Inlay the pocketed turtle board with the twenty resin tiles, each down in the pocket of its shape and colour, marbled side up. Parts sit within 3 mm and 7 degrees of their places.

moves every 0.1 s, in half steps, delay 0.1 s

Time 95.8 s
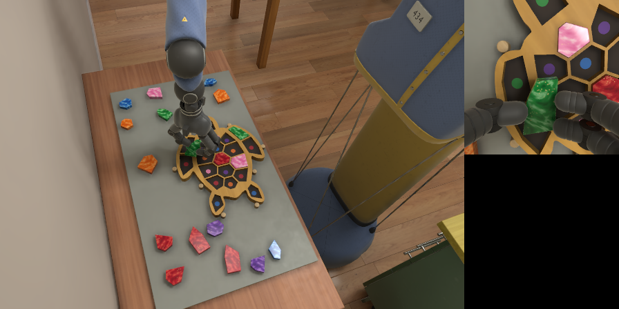C558 R487726395504600499595496468026t500474659i515522660m485523660e483584488

R484506520500480502500
R497502506500492502500
R502498500
hold
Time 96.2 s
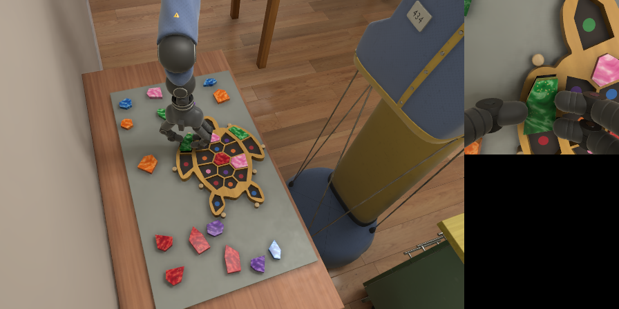C558 R482728400504600500599496486026t500474659i515522660m485523660e484584492

hold
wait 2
R505496497
hold
hold
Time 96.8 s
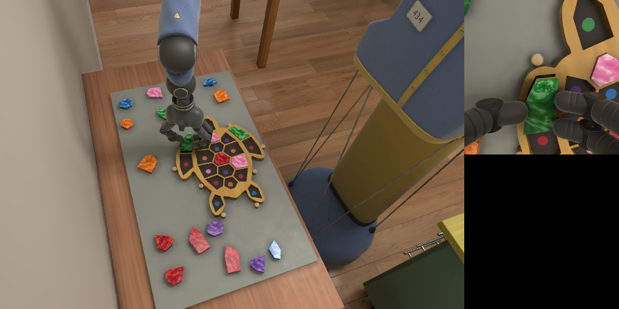C558 R483728400504600500599496486026t500474659i515522660m485523660e484584492

hold
R502500500
R500504500
R500508500
R502508500
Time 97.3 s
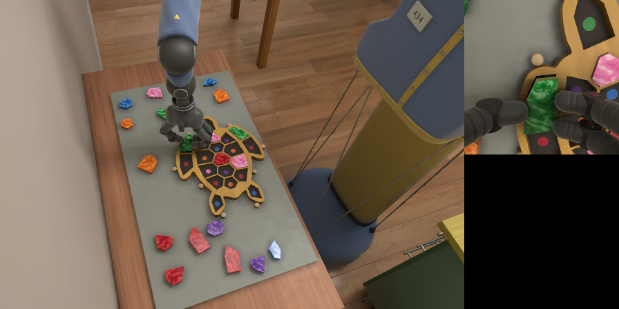C558 R482729400504600500599496485026t500474659i515522660m485523660e484584492

R502508500
R502508498
R502508498
R502508498
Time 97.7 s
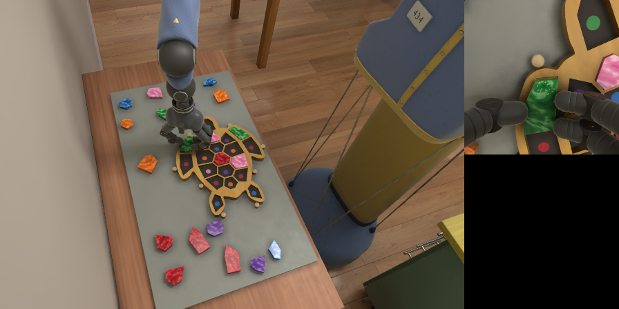C558 R482732400504600500599496485026t500474659i515522660m485523660e484586491

R502506498
Rt500504497i500498500m500497499
hold
hold
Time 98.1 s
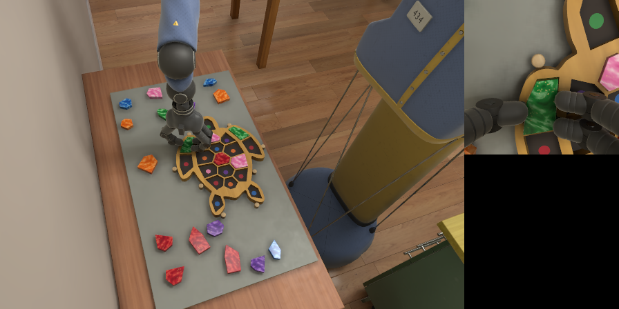C558 R482733400504600500599496485026t500474658i515523660m485523660e483587491

Rt500502499i500499499m500498499
R504494501t500500501i500500499m500500499
R504484501t500498501i500501500m500501500
R500474500t500497500i500503500m500503500e502484502
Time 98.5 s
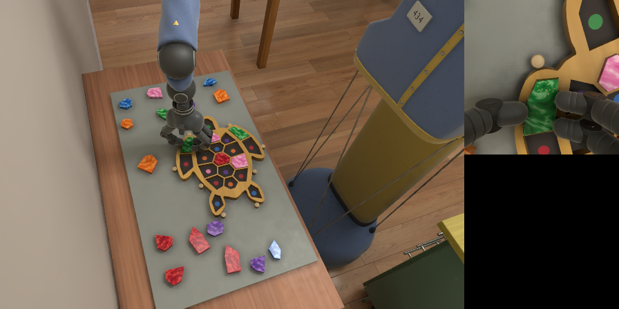C558 R483732400504600500599496486026t500474659i515523660m485523660e483587491

R488468508500494502500t500494500i500507500m500506500
R474468518500488500500t500490501i500512501m500511501
R453476536500478500500
R434484549500470500500
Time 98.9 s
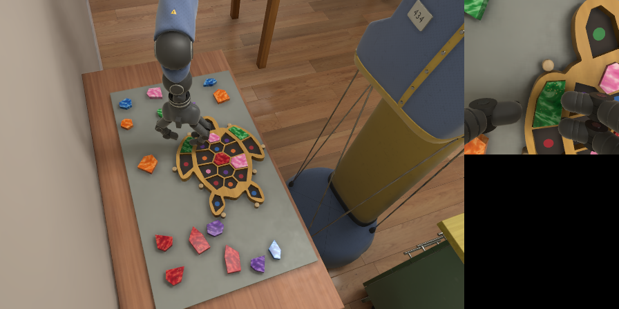C558 R479727403503600500600497492042t500467659i515531660m485531660e484582494

R420490559500464500500e509510550
R413494564500460500500e508516544
R413498568502460502500e507514538
R412494563502460502500e507522540
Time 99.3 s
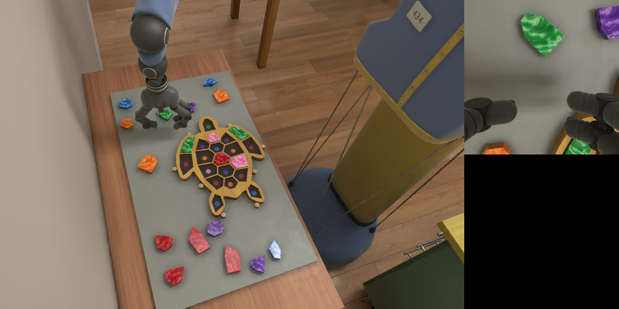C558 R461726416504600500598496519049t500463660i515535661m485535661e486582503

R413498564500458502500e507520532
R411498567500458502500
R411500565502458502500e502510511
R414504562502460502500e500528510
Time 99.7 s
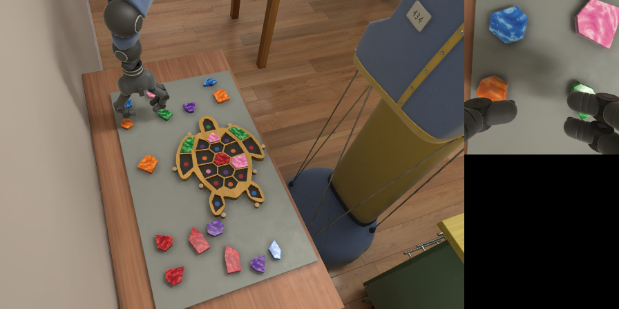C558 R442726430504600501588496547049t500463660i515535661m485535661e488584510

R425514558502464502500
R436520550500470502500
R456524533500480502500
R472526519502488502500
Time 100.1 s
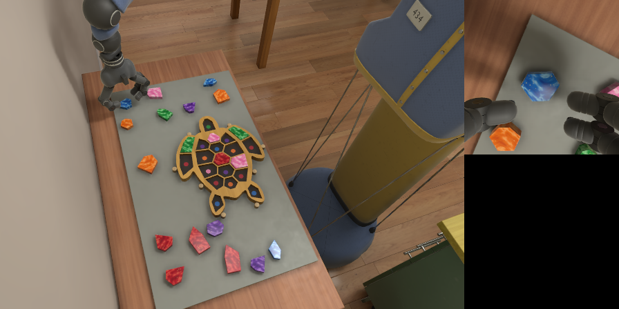C558 R427730442503600502574496567049t500463660i515535661m485535661e488588511

R490526508502494502500
R500524502
R504514499
R504504499
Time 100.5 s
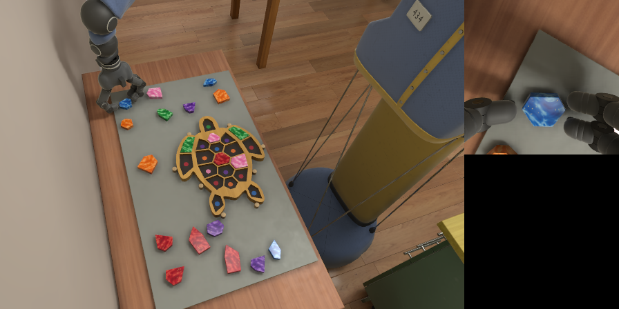C558 R424736443503600502572496570049t500463660i515535661m485535661e487591510

hold
hold
Rt500505499i500496499m500496499
Ri500495499m500495499
hold
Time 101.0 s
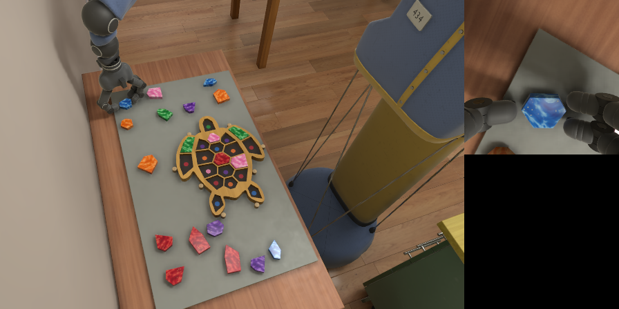C558 R424736443502600502572497570046t500465659i515534660m485533660e487591509

R502496498t500505500i500495500m500495500
Rt500506500i500495500m500495500
Ri500495500
Rt500499500i500499500m500499500
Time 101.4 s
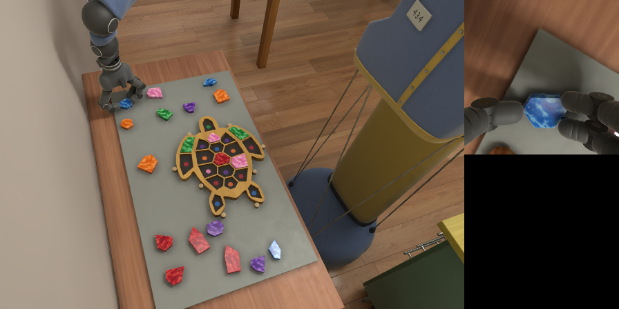C558 R424736443502600502572497570036t500470659i515529660m485529660e487591509

Rt500501498i500498499m500498499
Rt500503497i500497498m500497498
R504496499t500503498
R504484499t500503499i500497499m500497499
R505468497
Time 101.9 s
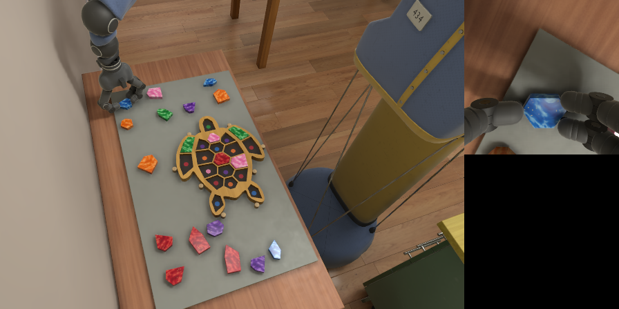C558 R424736443502600502572496570035t500470658i515528660m485528660e487591509

R518456491500502500500
R536454482500506500500
R562460468500510500500e505480509
R585468456500514500500
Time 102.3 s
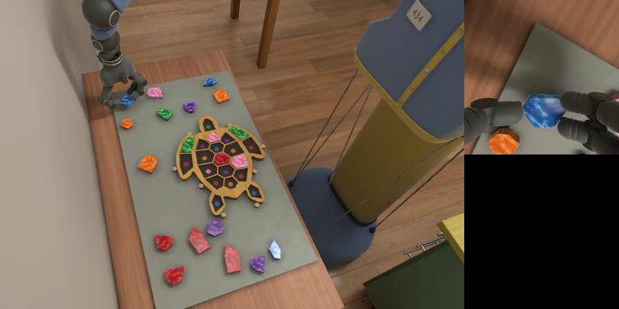C558 R428729442502600502573497568035t500470658i515528660m485528660e488588512

R601480445500516500500
R608492442500516498500
R612498441500518498500
R612498441500518498500e495510485
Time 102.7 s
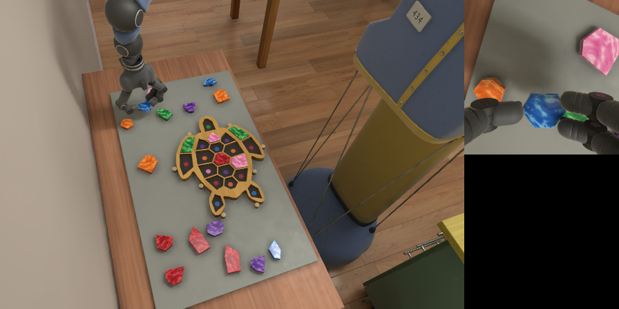C558 R447725431502600502580497560035t500470658i515528660m485528660e489586514

R614498443500518498500e493510481
R612498443500518498500e491510472
R612498441500518498500e490514468
R610498440498516498500e490516466
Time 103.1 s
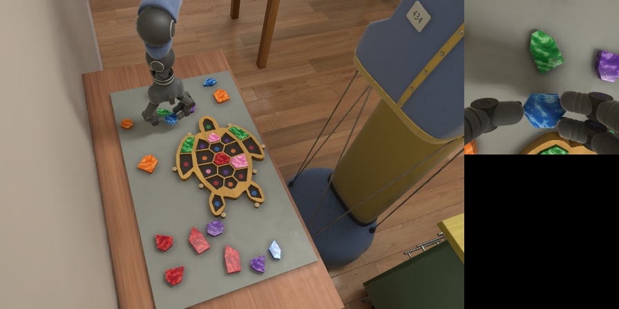C558 R470725419502600502587497549035t500470658i515528660m485528660e488587511

R612502441498516498500e489516461
R609502444500518498500
R598506450500516498500
R585508456500512498500
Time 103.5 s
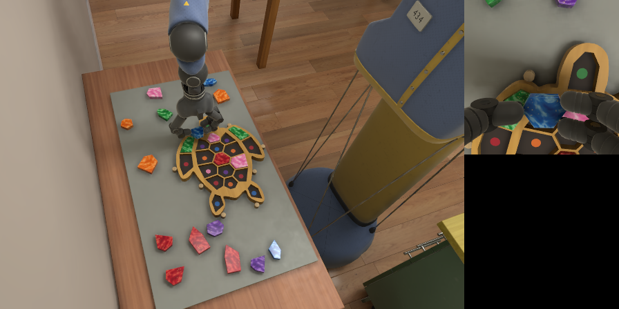C558 R492725407503600502593497537035t500470658i515528660m485528660e485589501

R559508468500508500500
R538508480500506500500
R520506491
hold
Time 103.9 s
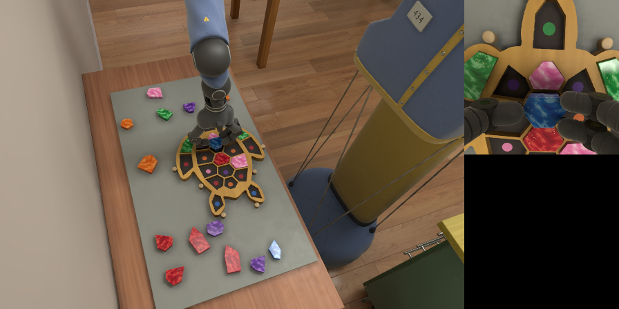C558 R505728400503600502595497531035t500470658i515528660m485528660e483593493

hold
hold
hold
R500500498498502500500
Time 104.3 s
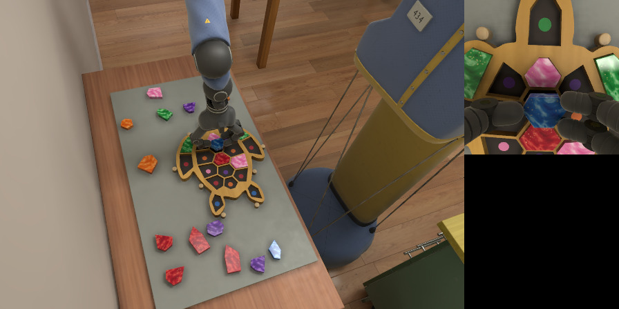C558 R506728400503600502595497530035t500470658i515528660m485528660e483594493

R499506496498504500500
R500508498
R502508498500502500500
R502508498
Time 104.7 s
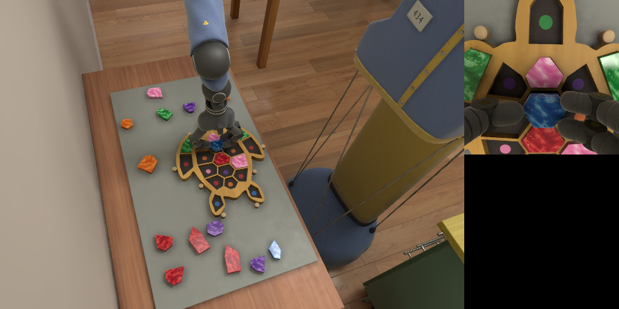C558 R505730399503600501596496529035t500470658i515528660m485528660e483595493

R502510498
R502508500e500504498
R502508500
R502504498
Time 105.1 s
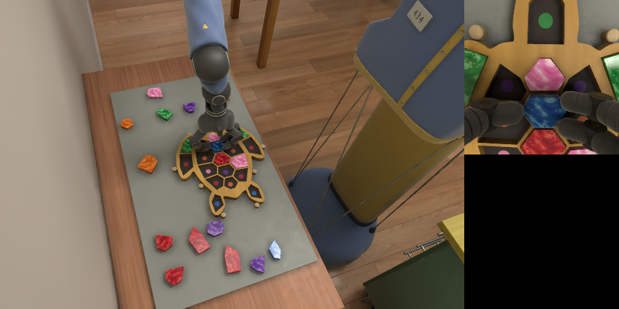C558 R505732399503600501596496528035t500470658i515528660m485528660e483596493

hold
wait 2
Rt500502500i500498499m500498499
R502492498t500501500i500499500m500499500
R502484498t500499500i500501500m500501500
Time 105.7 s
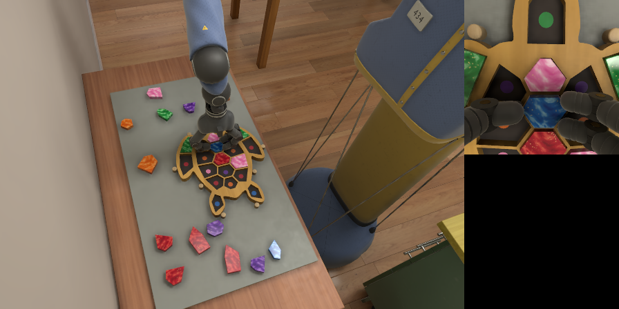C558 R505733399503600501596496528035t500470658i515528660m485528660e483596492

R500474502t500497500i500503500m500503500
R488468512500492500500
R471468523500484500500
R448476542500472500500
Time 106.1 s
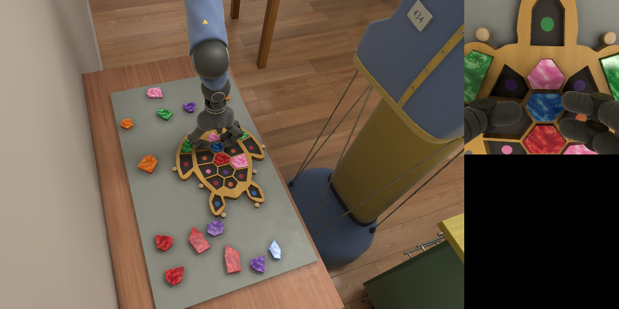C558 R504729400503600501595497530039t500468659i515530660m485530660e484594494

R425486558502460500500e513476555
R406492571502452500500e515474562
R399496576500448500500e518482560
R399500577500448502500e518486558
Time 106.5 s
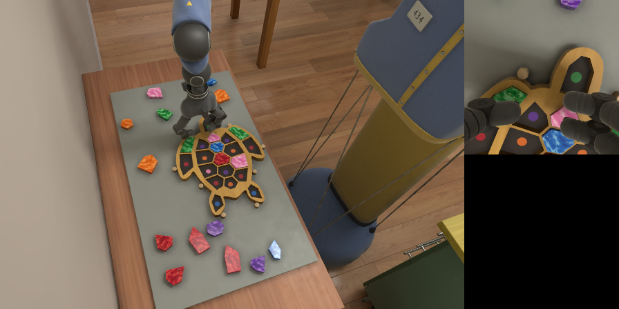C558 R489726412503600502584496554041t500467659i515531660m485531660e486588505

R401506576500448502500e516490549
R411512567502454502500
R425520558502460502500
R449526538502472502500
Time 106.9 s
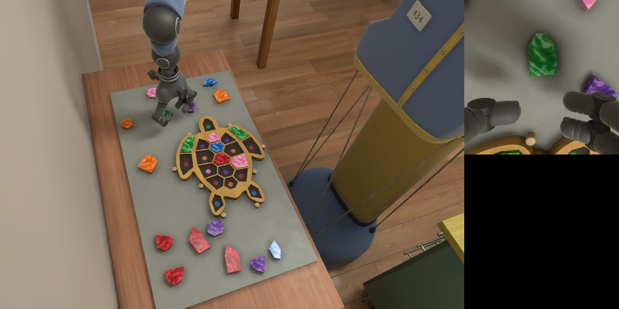C558 R468727428503600503559496581041t500467659i515531660m485531660e490585516

R467526525500482502500
R488526510500490502500e500532502
R499524504e501540508
R504516499e500534502
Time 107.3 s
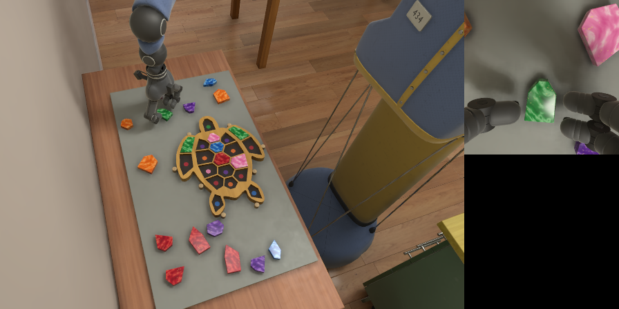C558 R460733434502600503546496589041t500467659i515531660m485531660e490589518

Re500516500
hold
hold
hold
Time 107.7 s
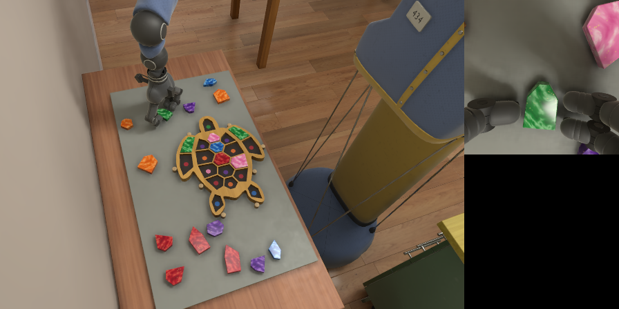C558 R460736434502600503546496589041t500467659i515531660m485531660e490593519

hold
R502498500500504500500t500507500i500495500m500495500
R502498500502506500500
Ri500495500m500495500
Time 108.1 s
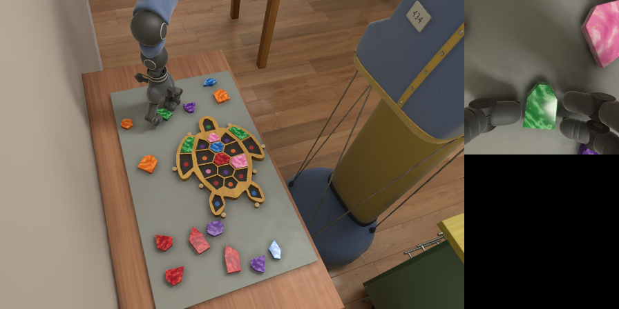C558 R460736434502600503548496588036t500470659i515529660m485529660e490592519

Rt500503500i500495500m500495500
Ri500495500m500495500
Rt500497500i500495500m500499500
Rt500499499i500500499m500499499
Rt500502498i500500499m500499499
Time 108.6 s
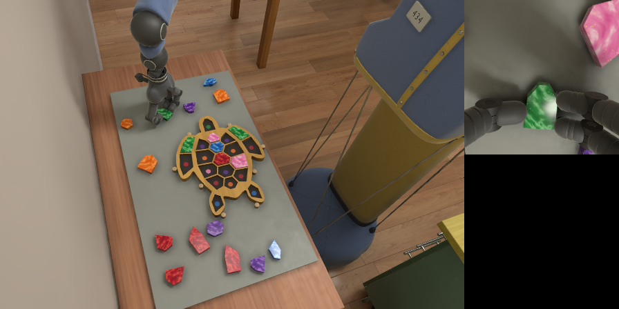C558 R460736434502600504548496587028t500472659i515523660m485524660e490592518

Rt500502499i500500499
R502494498t500503499i500498499m500497499
R502482498
R506470499500502500500
R519458495500510500500t500503499i500497499m500497499
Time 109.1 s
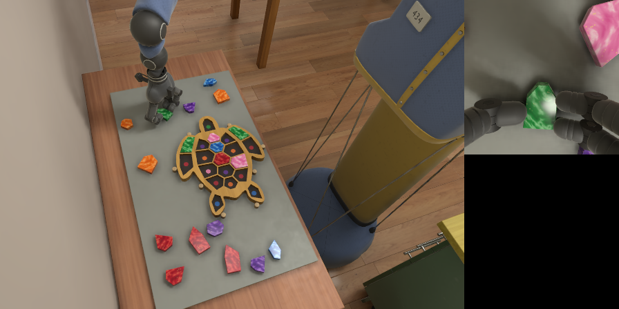C558 R460735434502600504548496587027t500473658i515523659m485523659e490592518

R539454489500520500500
R567460477500534500500
R593470470500546500500t500504499
R608486466500554500500e499512496
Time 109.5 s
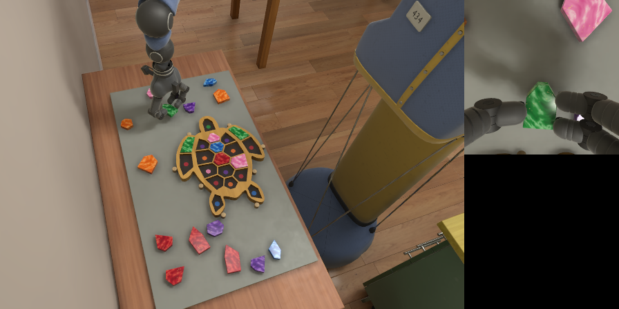C558 R467727432502600503560496580027t500473658i515523659m485523659e491589521

R614498463500558500500e495518491
R608506466500554498500e493522482
R590508471500546498500e493520484
R563510479500532498500
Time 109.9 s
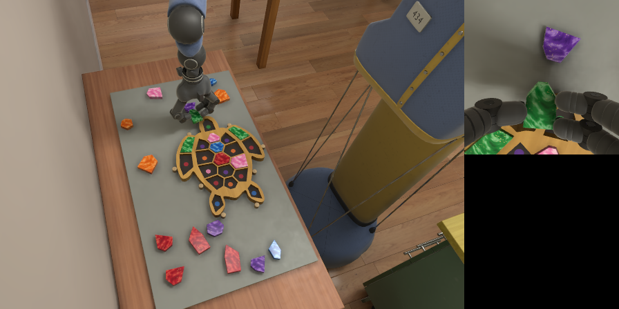C558 R489726425502600502586497550027t500474659i515523659m485523659e490592519

R541510487500520498500
R521504494500510500500
hold
R502498500498500500500
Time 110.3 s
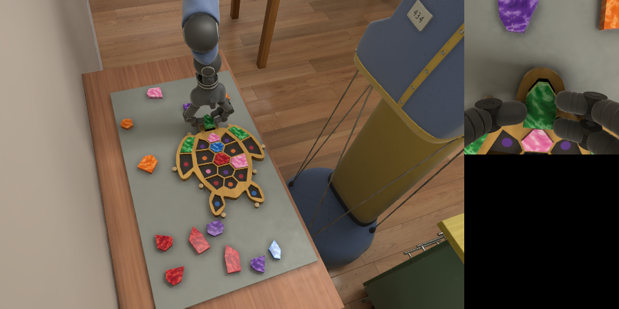C558 R499728422503600502594497535027t500474659i515523659m485523660e489595516

hold
hold
hold
R502502498500498500500
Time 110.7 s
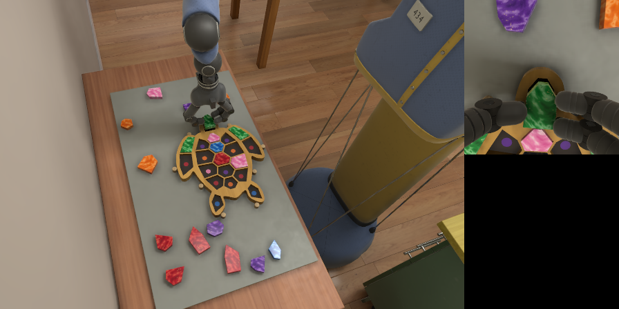C558 R499728422503600501594497535027t500474659i515523659m485523660e490595517

R502506498
R504508501498498502500
R504508501
R504508501
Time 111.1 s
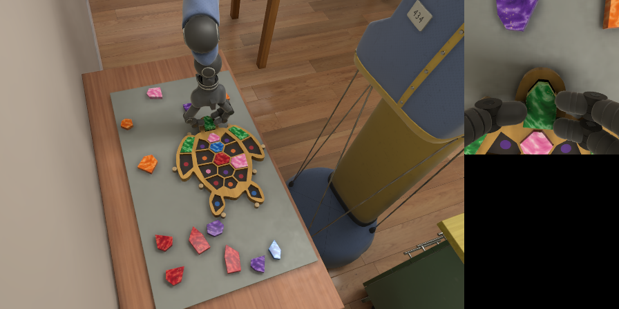C558 R499730422503600501593497536027t500474659i515523659m485523660e490596518

R502508498
R502510498
R502508498
R502504498
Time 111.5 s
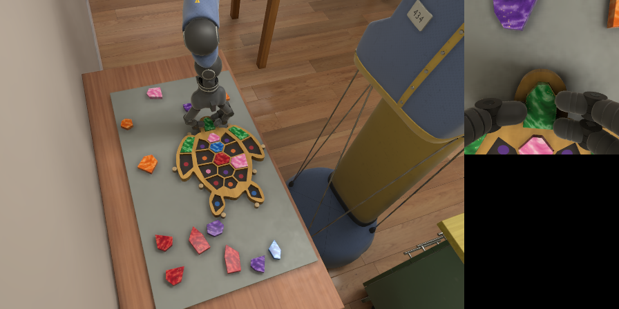C558 R499732422503600500593497536027t500474659i515523659m485523660e490598518

hold
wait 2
Rt500502499i500498500m500499500
R502492498t500500499i500499500m500499500
R502484500t500498500i500502500m500502500
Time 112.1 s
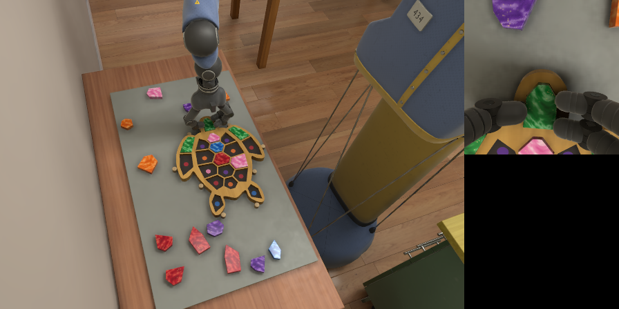C558 R499733422503600500593498536027t500474659i515523660m485523660e490598518

R502474502t500497500i500503500m500503500
R494468511502506500500t500495500i500506500m500506500
R482468523502514500500t500491501i500511501m500510501
R461478546502528498500m500509501e520486550
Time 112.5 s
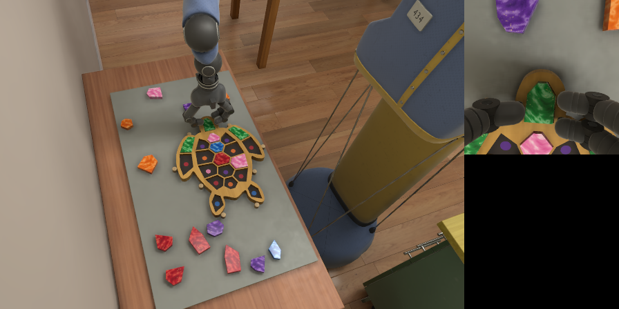C558 R498729423502600501594498535032t500471659i515526660m485526660e490596519

R443492567500540498500i500507501e529494566
R435508580500546498500m500503501
R437518578502544500500
R456526555502530500500
